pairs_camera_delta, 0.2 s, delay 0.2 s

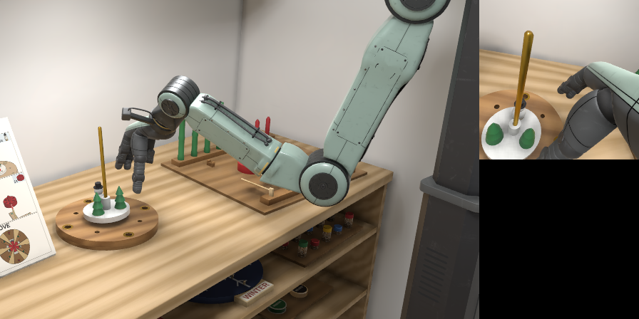R -251 33 1553, -28 92 29, -37 -38 85, 115, tips 19 -13 147, 30 122 150, 8 125 150, -13 48 80. Base. Camera 726, 7 -93 -36

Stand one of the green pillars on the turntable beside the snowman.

position x=+9 y=-21 z=+26 rotation rx=+3.0 ry=-4.5 rz=-2.3 grip=-23 thumb thumb_x=+0 thumb_y=+16 thumb_z=+1 index index_x=+0 index_y=-9 index_z=+0 middle middle_x=+0 middle_y=-15 middle_z=+0 ring ring_x=+0 ring_y=+0 ring_z=-1 | base forward=+0 left=+0 turn_left=+0.0
